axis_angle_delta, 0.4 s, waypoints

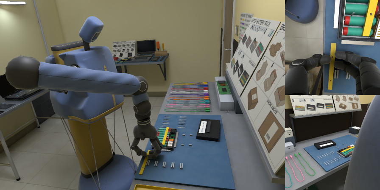R 696 -245 814, -1 0 -100, 92 40 -1, 8, tips 0 -15 159, 15 15 160, -15 15 160. Base. Camera 1243 -868 1454, -61 71 -36, 78 62 -10

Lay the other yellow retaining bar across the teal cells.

position: 0.0 0.0 0.0; gripper: 0.0; thumb: 0.0 0.3 -0.2; index: 0.0 -0.4 -0.2; middle: 0.0 -0.4 -0.2
base: 0.0 0.0 0.0
